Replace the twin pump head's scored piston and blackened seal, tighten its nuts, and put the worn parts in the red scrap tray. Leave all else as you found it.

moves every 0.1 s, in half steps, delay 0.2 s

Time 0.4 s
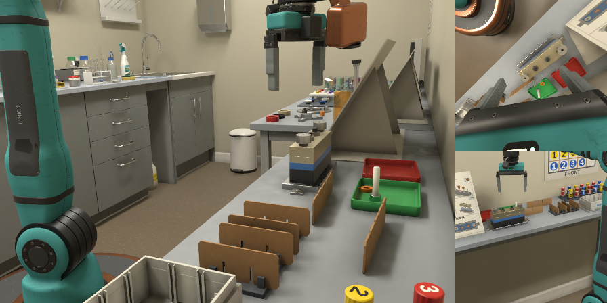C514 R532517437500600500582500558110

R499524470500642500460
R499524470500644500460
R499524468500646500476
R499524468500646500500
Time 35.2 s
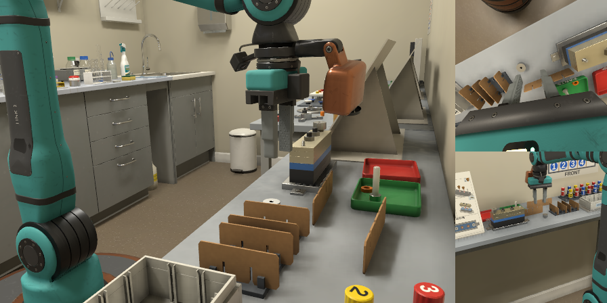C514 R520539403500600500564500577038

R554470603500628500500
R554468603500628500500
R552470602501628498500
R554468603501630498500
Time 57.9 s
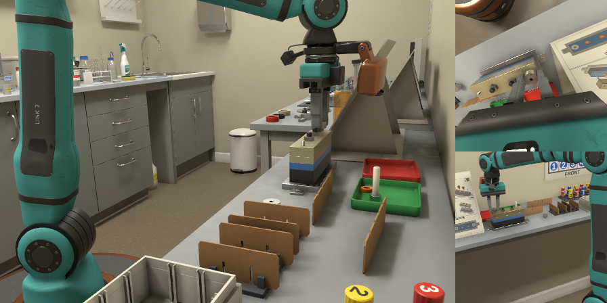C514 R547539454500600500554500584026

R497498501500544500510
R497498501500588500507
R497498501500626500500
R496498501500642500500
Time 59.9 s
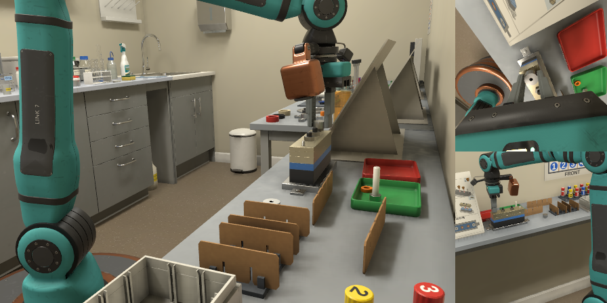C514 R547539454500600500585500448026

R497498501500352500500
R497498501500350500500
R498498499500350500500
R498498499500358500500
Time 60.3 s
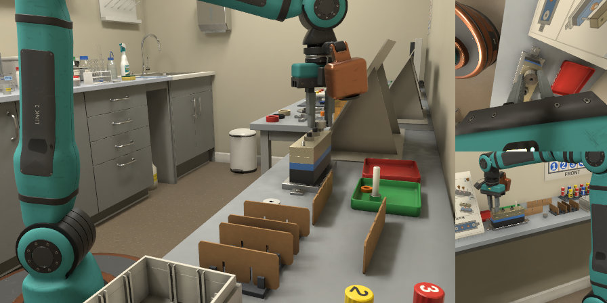C514 R547539454500600500597500524026

R498498499500396500500
R497498501500438500500
hold
hold
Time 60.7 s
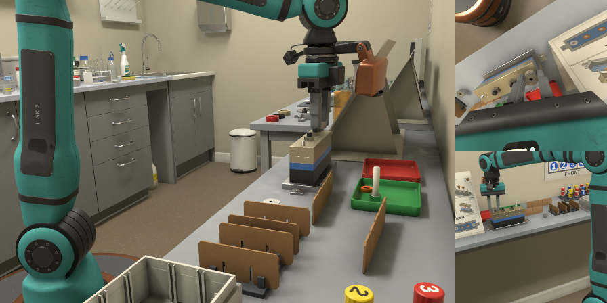C514 R547539454500600500559500581026

hold
hold
R498498499500544500510
R498498499500588500507
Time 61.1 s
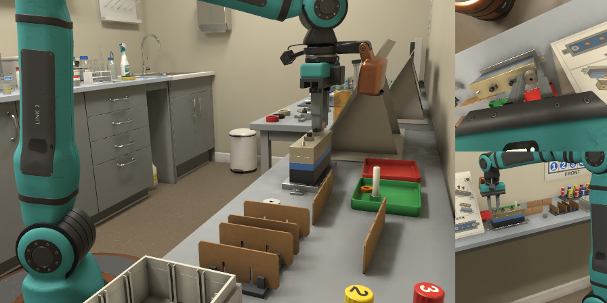C514 R547539454500600500553500585026

R496498499500628500500
R496496499500642500500
R496496501500648500500
R497496501500648500500
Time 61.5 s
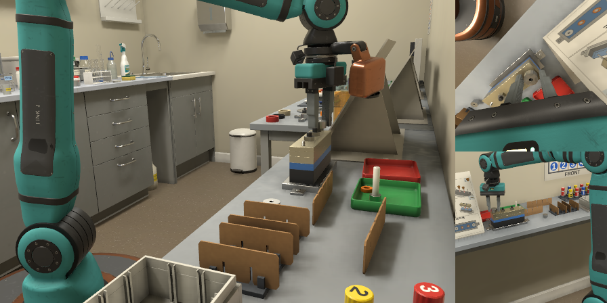C514 R547539454500600500584500554033

R497498501500648500500
R498498499500648500500
R498498499500648500500
R498498499500650500500
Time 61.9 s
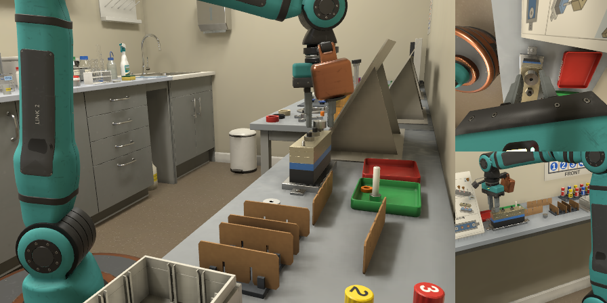C514 R547539454500600500598500479033

R497498501500650500500
R497496501500634500487
R497496501500560500500
R498496499500474500500
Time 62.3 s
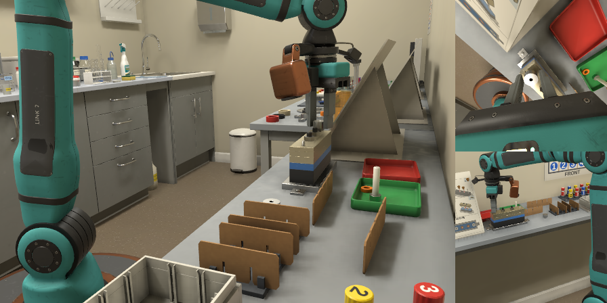C514 R547539454501600500553500415033

R498496499500404500500
R498496499500368500500
R498496499500356500500
R498496499500352500500
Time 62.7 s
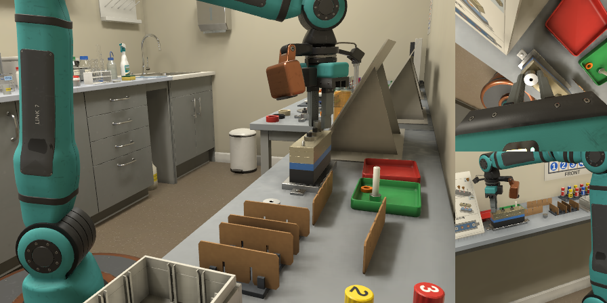C514 R547539454500600500559500419026

R497496501500352500500
R497496501498350499500
R497496501498350499500
R497496501500350500500
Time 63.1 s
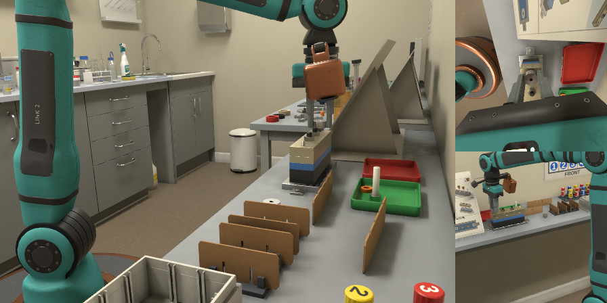C514 R547539454500600500599500485026

R498496499500352500500
R498496499500358500500
R498496499500396500500
R498496499500438500500
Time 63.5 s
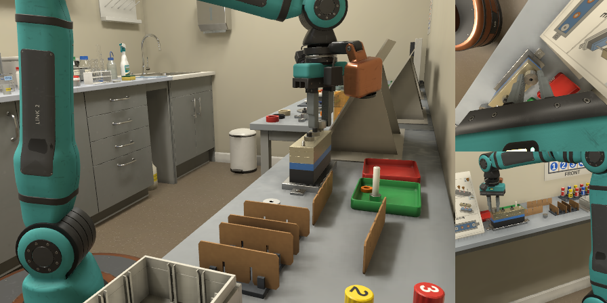C514 R547539454500600500580500560026

hold
hold
hold
hold
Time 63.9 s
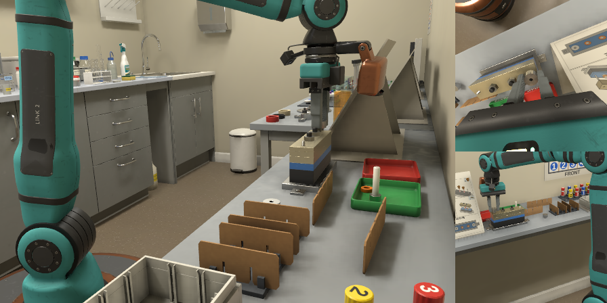C514 R547539454500600500554500584026

R497496501500544500510
R497496501500588500507
R497498501500626500500
R496498499500642500500
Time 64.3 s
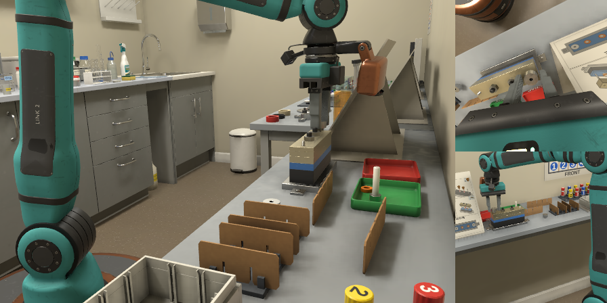C514 R547539454500600500560500580036

R496498499500646500500
R496498499500648500500
R497498501500650500500
R497498501500650500500
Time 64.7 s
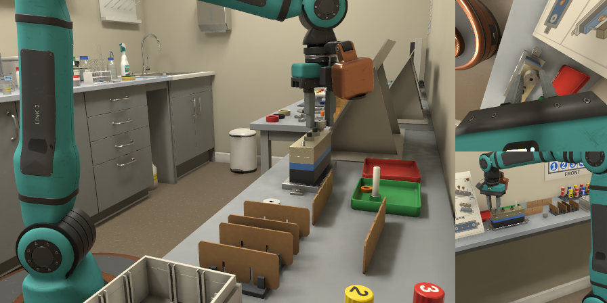C514 R547539454500600500598500518033

R497496501500650500500
R498496499500648500500
R498496499500648500500
R498498499500634500487
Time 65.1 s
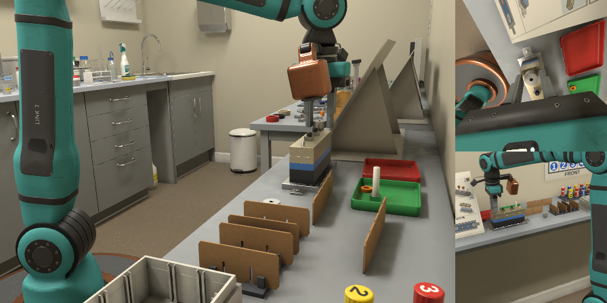C514 R547539454500600500582500442033

R497498501500562500500
R497498501500474500500
R497498501500402500500
R498498499500366500500
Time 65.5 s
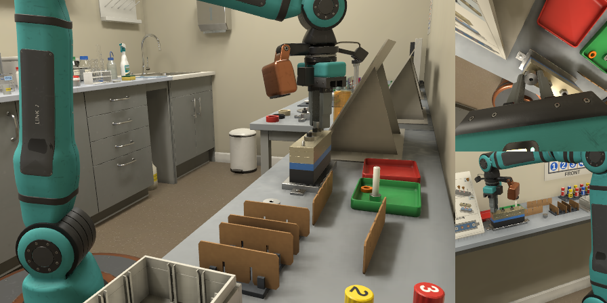C514 R547539454500600500535500406026

R498498499500356500500
R498498499500354500500
R497498501500352500500
R497498501500352500500
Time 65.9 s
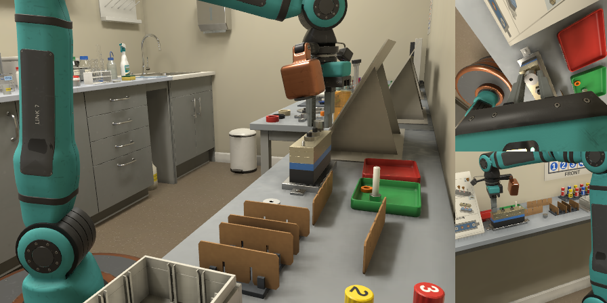C514 R547539454500600500586500448026

R497498501500350500500
R497498501500350500500
R497498501500350500500
R497498501500358500500
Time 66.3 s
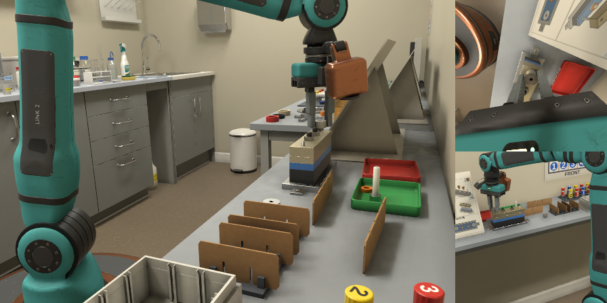C514 R547539454500600500597500524026

R497498501501396498500
R497498501501438498500
hold
hold
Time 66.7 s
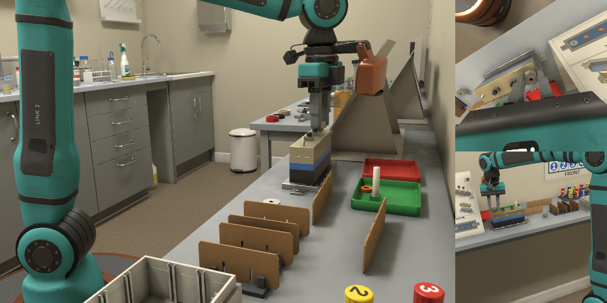C514 R547539454500600500559500581026

hold
hold
R497498501500544500510
R497498501500590500507
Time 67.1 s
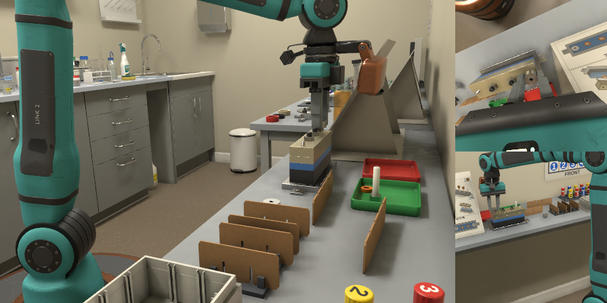C514 R547539454500600500553500585026

R498498499500628500500
R496496499500642500500
R496496499500646500500
R498496499500648500500
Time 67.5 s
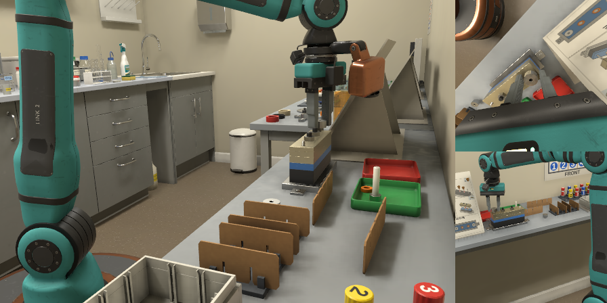C514 R547539454500600500584500554033

R498498499500650500500
R498498499500650500500
R498498499500650500500
R497496501500648500500
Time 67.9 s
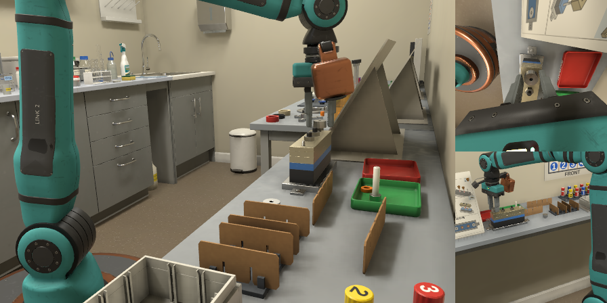C514 R547539454500600500598500479033

R497496501500648500500
R497498501500634500488
R498498499500562500500
R498498499500474500500
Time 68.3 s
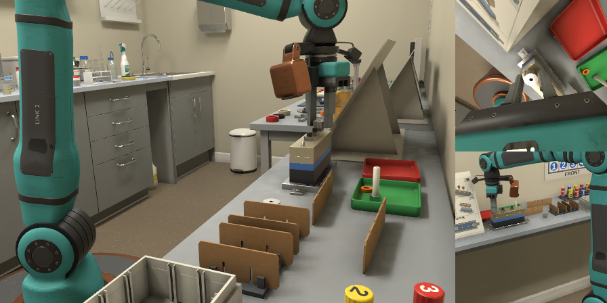C514 R547539454500600500554500416033

R498498499500402500500
R498498499500368500500
R498498499500356500494
R498498499500352500500
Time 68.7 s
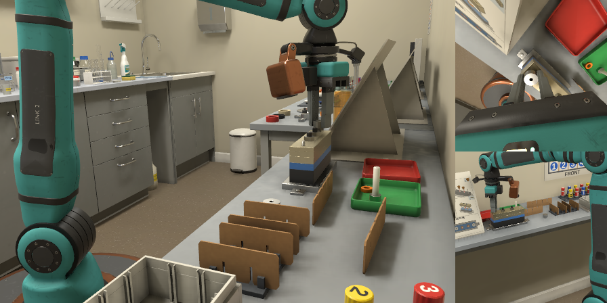C514 R547539454500600500560500420026

R498498499500352500500
R498498499500350500500
R498498499501350498500
R498498499501350498500
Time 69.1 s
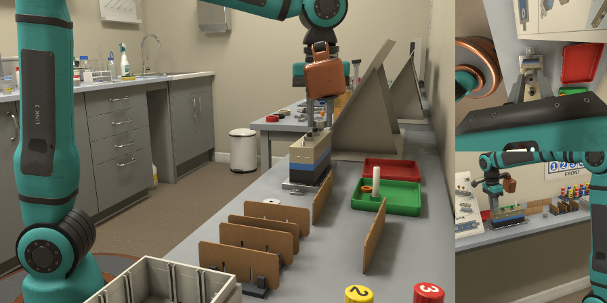C514 R547539454500600500599500485026

R498498499501352498500
R498498499501360498500
R498498499501396498500
R498498499500438500500
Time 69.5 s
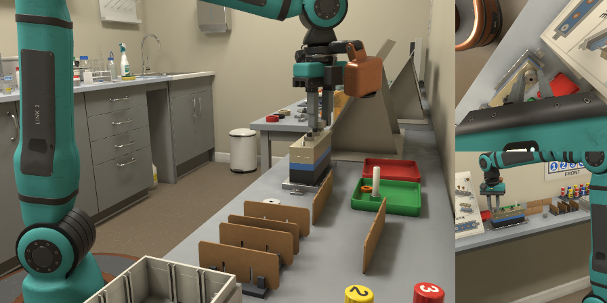C514 R547539454500600500580500560026

hold
hold
hold
hold
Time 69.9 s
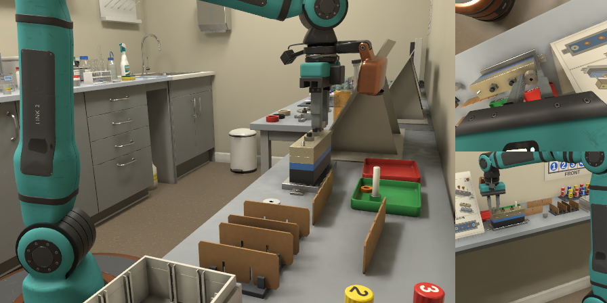C514 R547539454500600500554500584026

R498498499501544498510
R498498499501588498507
R498498499500628500500
R496496501500644500500
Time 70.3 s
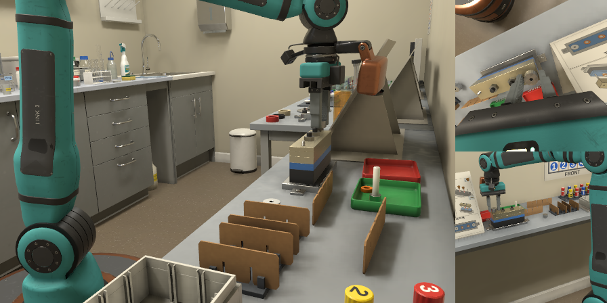C514 R547539454500600500560500580036

R497496501500648500500
R497496501500648500500
R497498501500648500500
R497498501500648500500
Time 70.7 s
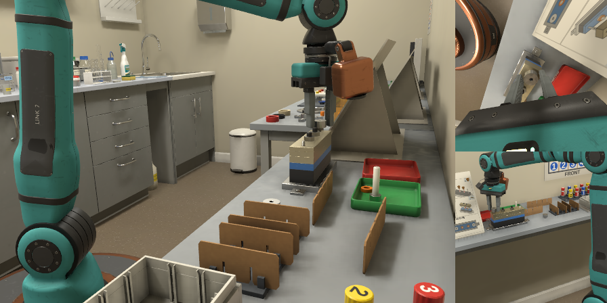C514 R547539454500600500598499518033

R497498501500650500500
R498498499500650500500
R498498499502650501500
R498498499502634501487
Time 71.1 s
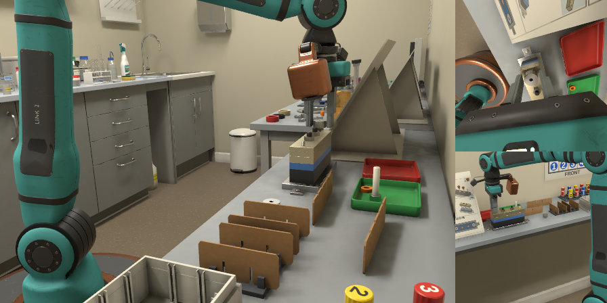C514 R547539454501600500582499443033

R496496501502560501500
R496496501499474502500
R496496499500402500500
R496496499500368500500
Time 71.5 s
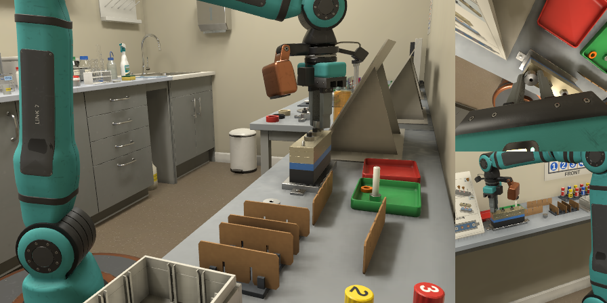C514 R547539454501600500535500406026

R496496499500354500500
R496496499498352499500
R498496499498350499500
R498496499498350499500
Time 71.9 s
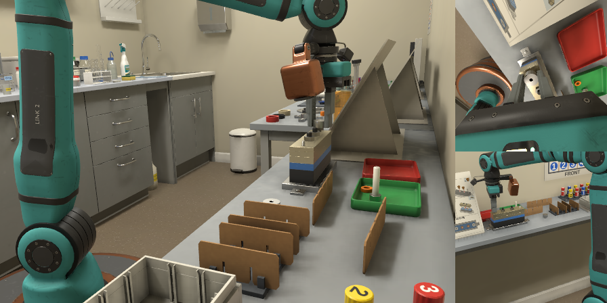C514 R547539454500600500585500448026

R498496499498350499500
R498496499498350499500
R498496499500352500500
R498496499500358500500
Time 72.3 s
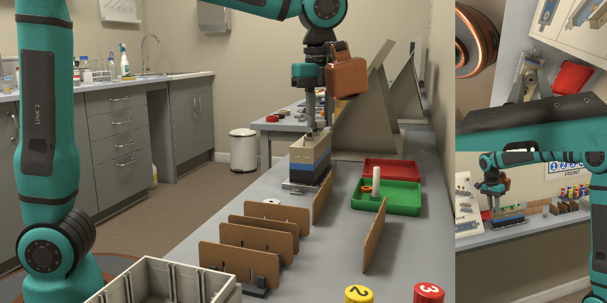C514 R547539454500600500597500524026

R498496499500396500500
R498496499501438498500
hold
hold
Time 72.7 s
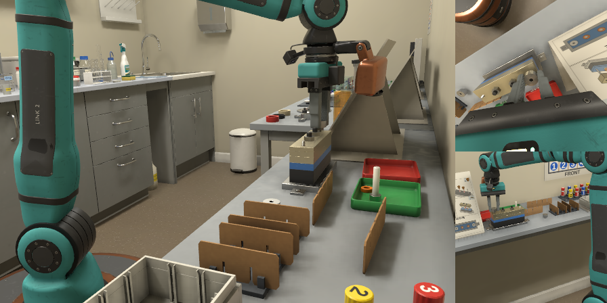C514 R547539454500600500559500581026

hold
hold
R498496499500542500510
R498496499500582500507
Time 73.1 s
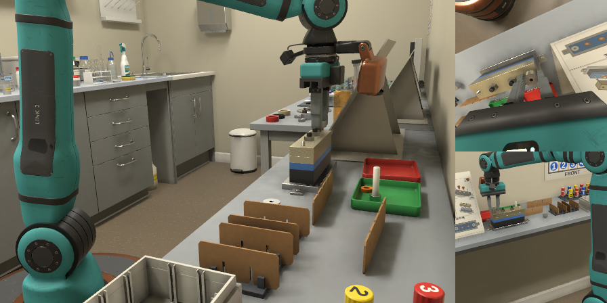C514 R547539454500600500553500585026

R498496499500618500500
R497498501500632500500
R497498501500638500500
R497498501500638500500
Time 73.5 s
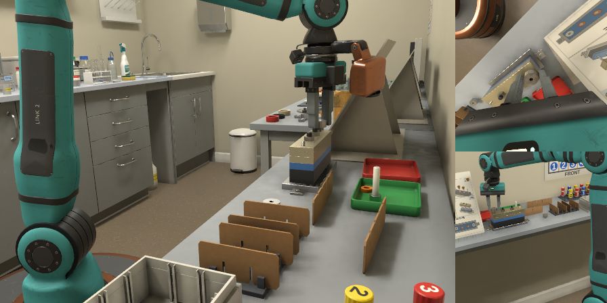C514 R547539454500600500582500557033

R497498501500638500500
R498496499500624500487
R498496499500556500500
R498496499500476500500
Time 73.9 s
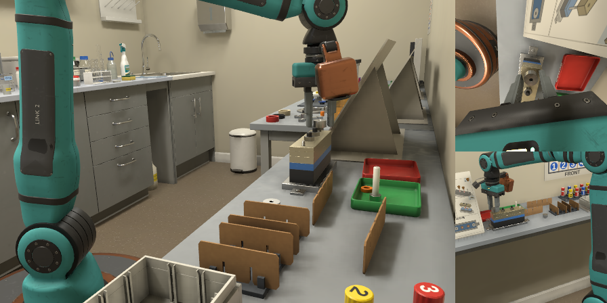C514 R547539454500600500599500487033

R498496499500410500500
R498494499498378499500
R498494499498366499500
R498494499498362499500
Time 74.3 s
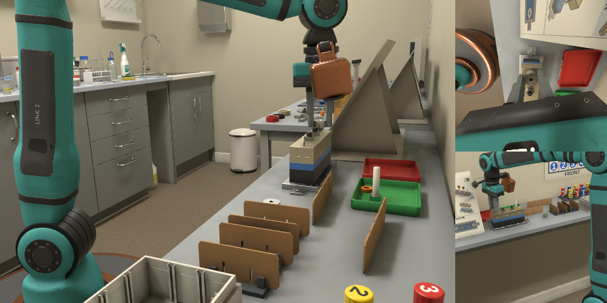C514 R547539454500600500600500494026

R497494501500362500500
R497494501500368500500
R497494501501402498500
hold
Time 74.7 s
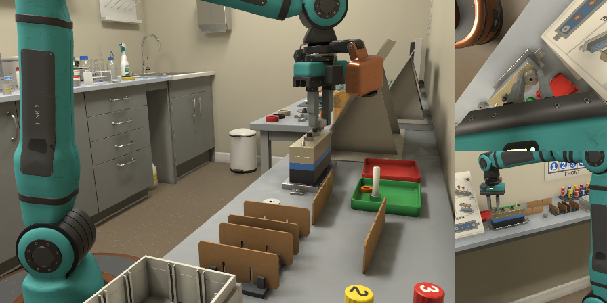C514 R547539454500600500578500562026

R496496499
hold
hold
hold
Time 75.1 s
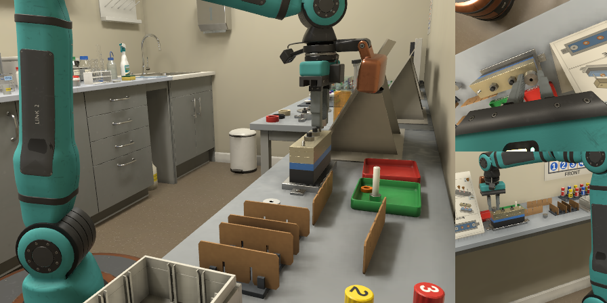C514 R547538454501600500554500584026

R496474499
R494452494500502500500
R482440469500512500500
R466446441500524500500
R451468409500538500500
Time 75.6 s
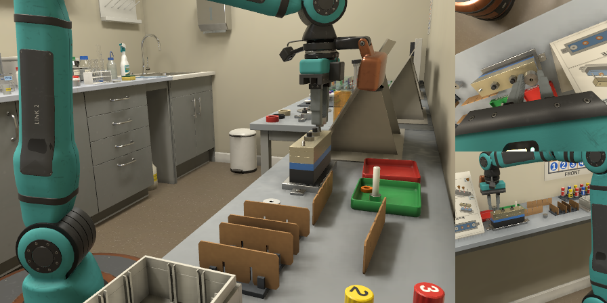C514 R547536454501600500554500584026

R440486391500546500500
R436502382499550502500
R434508377499550502500
R434510377499552502500
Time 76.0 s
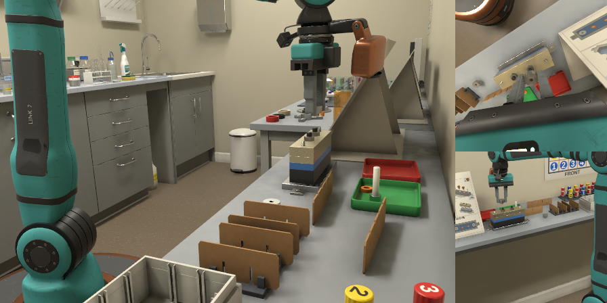C514 R542530443501600501566499575026

R432512376498552499500
R435522379498550499500
R437534386497548501500
R448552404497540501500
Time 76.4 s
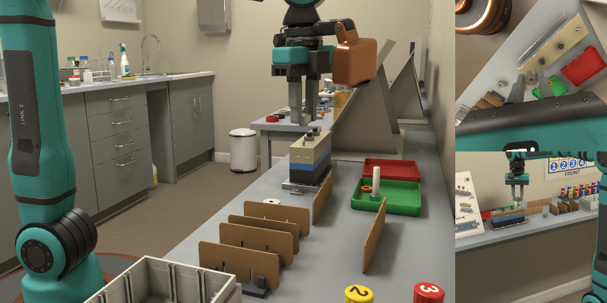C514 R532532424500600501584499554026

R459568424497530501500
R471582451498520499500
R482588469500512500500
R490590486
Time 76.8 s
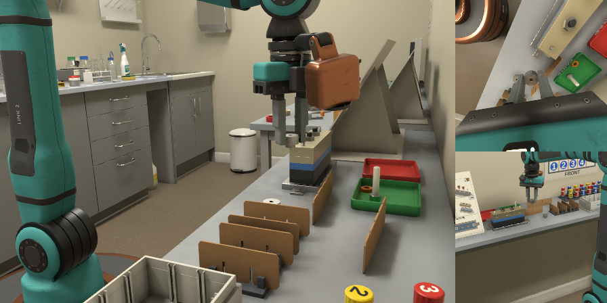C514 R524539408500600501594500534026

R495588494
R496574499
R498556499
R498532499
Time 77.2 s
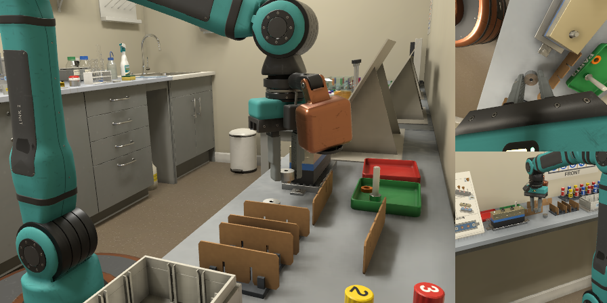C514 R523553404500600501596500529026

hold
hold
R497498501
hold
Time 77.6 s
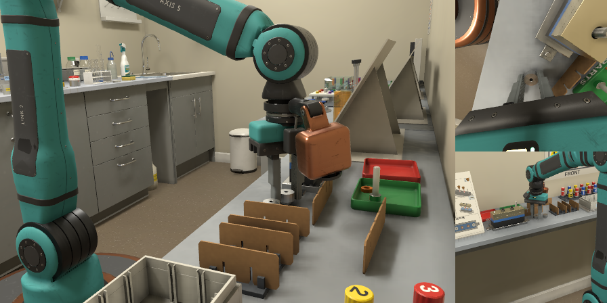C514 R523560404500600501596500529026

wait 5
R497500501500500500510
R497500501500500500509
hold
hold
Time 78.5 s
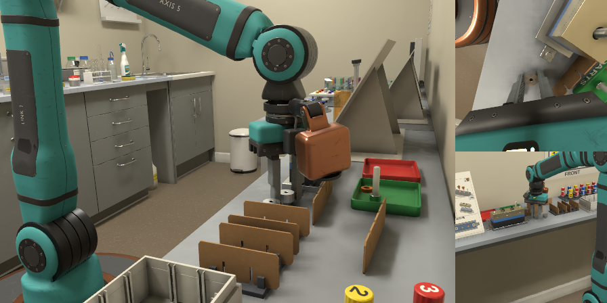C514 R522560404500600500596500529036

R498482499
R498456499
R499424502
R501398504498502499500
